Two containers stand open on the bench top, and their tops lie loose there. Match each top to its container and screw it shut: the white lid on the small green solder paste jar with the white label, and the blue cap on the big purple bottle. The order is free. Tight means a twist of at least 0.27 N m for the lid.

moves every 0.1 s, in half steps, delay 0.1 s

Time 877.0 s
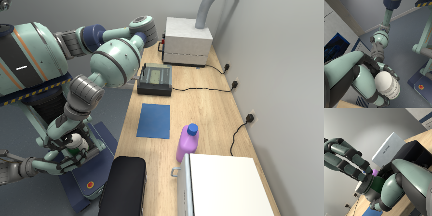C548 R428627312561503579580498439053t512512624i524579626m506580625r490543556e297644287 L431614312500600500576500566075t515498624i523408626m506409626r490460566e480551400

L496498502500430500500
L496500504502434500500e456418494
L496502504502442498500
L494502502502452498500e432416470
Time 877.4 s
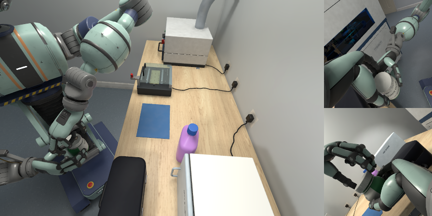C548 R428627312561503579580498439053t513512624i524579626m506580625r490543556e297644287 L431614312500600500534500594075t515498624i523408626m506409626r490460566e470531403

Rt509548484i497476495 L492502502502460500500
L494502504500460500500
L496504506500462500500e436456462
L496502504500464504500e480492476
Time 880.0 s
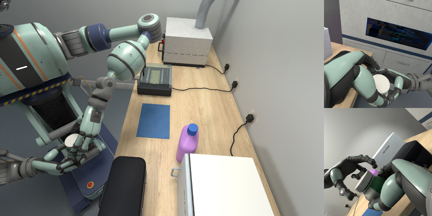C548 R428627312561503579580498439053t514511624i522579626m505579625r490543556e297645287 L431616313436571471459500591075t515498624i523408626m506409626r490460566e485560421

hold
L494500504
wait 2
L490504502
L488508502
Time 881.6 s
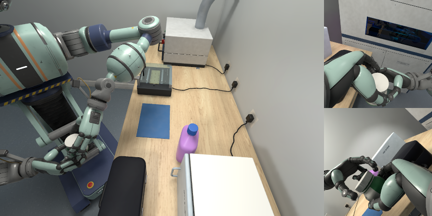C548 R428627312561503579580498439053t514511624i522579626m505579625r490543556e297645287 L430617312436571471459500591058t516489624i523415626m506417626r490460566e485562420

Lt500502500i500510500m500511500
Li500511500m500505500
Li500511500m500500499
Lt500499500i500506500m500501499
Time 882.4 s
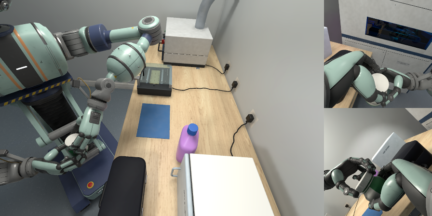C548 R428627312561503579580498439053t514511624i522579626m505580625r490543556e297645287 L430617312436571471459500591044t515486624i524429625m506426625r490460564e485562420

Lt505453483i497524492m499526490r500500497
hold
Lr500500497
Rt505542488i500480496m500480494
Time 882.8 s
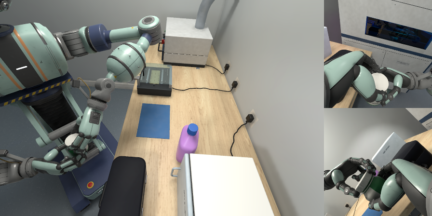C548 R428627312560503580580498440053t514511624i522579626m505580625r490543556e297644287 L430617313435571472460500592043t515486624i523430625m505427625r490460560e485562420

Rt502518498i500491499m500491498 L496498504r500499497
R496496502t500499500i499500500m500500501
Ri499501500m500501500 L498500504
R496496502 L498500506r500499498
R496496502t501500500i500501500
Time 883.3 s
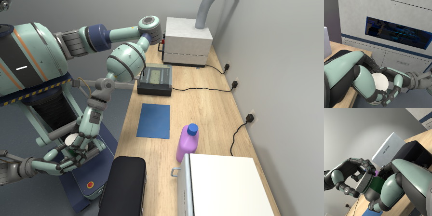C548 R428627312560503580580498440058t513508624i522581626m505581625r490543556e297644287 L430618313435571472460500591043t515486624i523430625m505427625r490459558e485562421

R496498502t501499500i500502500m500502500 L498496506
R490498494t501496500i501506500m500506500r500499502 L506494516500496500500r500499499
R480496482t501494500i501509500m501511500r500499505 L518492530500492500500
R470494468t501493500i501510500m501512500r500497506 L532492546500486500500
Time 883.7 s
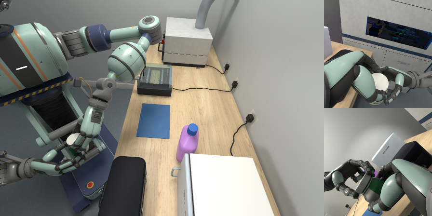C548 R426627310561503579580498439064t514506624i522585626m505585625r490542557e295641284 L432617315436571470458500591043t515486624i523430625m505427625r490458556e485563425

R464496458t501493500i501510500m501511500r500498506 L546494560500480500500e492508570
R460496454t501492500i501510499m501510500r500499505 L560498570502474500500e488516590
R460496456t500492500i501509499m500509500r500500504 L568502576502470500500e480526596
R464494460m500505500 L576504576502468500500e474538596
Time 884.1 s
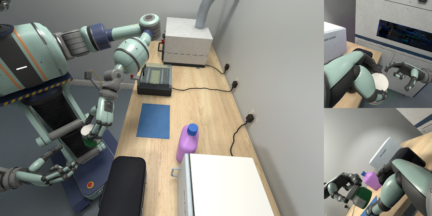C548 R419627301561503579579498439087t515497624i524598625m506599625r490540564e287637284 L443617327441571461444499583043t515486624i523430625m505427625r490457556e482567447

R470496468i500502500m500501500 L578506574500468498500e468548590
R482498480i500498500 L580506572502468498500
R492500492m500498500 L582508570502468500500
Rm500498500 L582508568502470500500
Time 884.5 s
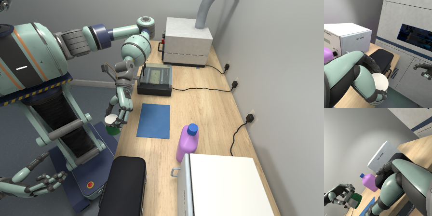C548 R414627295561503579579498439094t515493624i524601625m506602625r490540566e284638286 L460619341452571448426499567043t515486624i523430625m505427625r490457556e473578468

L586510566502468500500
L588510564500468500500
L588510562500468500500
L588510560500468500500
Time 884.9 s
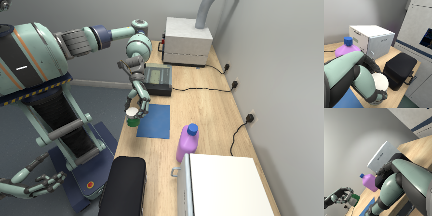C548 R414627295561503579579498439093t515493624i524600625m506600625r490540566e284638286 L479622354464571439413498549043t515486624i523430625m505427625r490457556e462586480

L590510558502468500500
L590510556502468500500e496510502
R496498502 L592512554500468500500
L592512550500468500500
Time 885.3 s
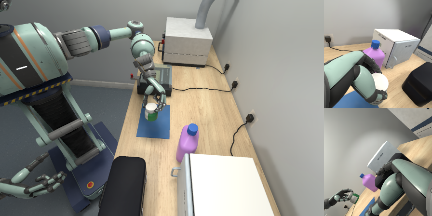C548 R414627295561503579579498439093t515493624i524600625m506600625r490540566e284638286 L498626365478571433404497528043t515486624i523430625m505427625r490457556e457590485

L592514548500466500500t504453483
L590512544500466500500
L590514542500468500500
L592516540500468500500
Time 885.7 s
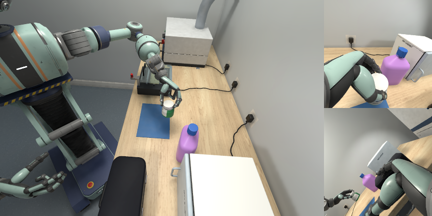C548 R414626295561503579579498439093t515493624i524600625m506600625r490540566e283638286 L519630375494571430400496504043t513486624i523430625m505427626r490457556e458589484

L594518540500468500500
L594518536500468500500
L596518534500468500500
L594520530500468500500
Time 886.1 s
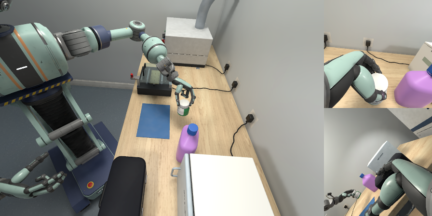C548 R414627295561503579579498439093t515493624i524600625m506600625r490540566e283638286 L540635382510571430402496482043t513486624i523430625m505427626r490457556e464586479

L594522528500468502500
L594522526500466502500
L594526524500466500500
L590530520500468500500
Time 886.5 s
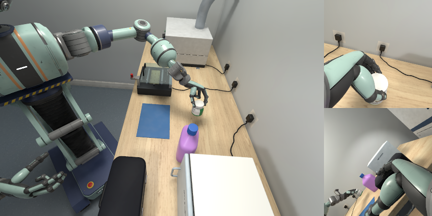C548 R414627295561503579579498439093t515493624i524600625m506600625r490540566e283638286 L564641389527571435410495457043t513486624i523430625m505427626r490457556e473581468

L588534516500468502500
L580536512500470502500t507453484i498523493m501526489
L568536510500474500500
L552534508500478500500e534530408
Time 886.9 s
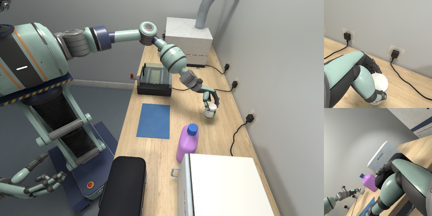C548 R414627295561503579579498439093t515493624i524600625m506600625r490540566e283637286 L580648392538572441419494441043t513486624i524430625m506427626r490457556e481581452

L536530506500482500500e526534420
L520526506500488502500t508453483e518532436
L510518504500492500500
L500516504
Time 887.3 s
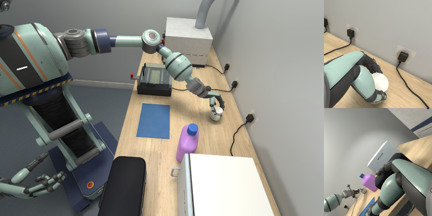C548 R414626295561503579579498439093t515493624i524600625m506600625r490540566e283638286 L589654393544572446426494433043t513486624i525431625m508427626r490457556e484586443

L498512504t509453483
L496506502
hold
hold
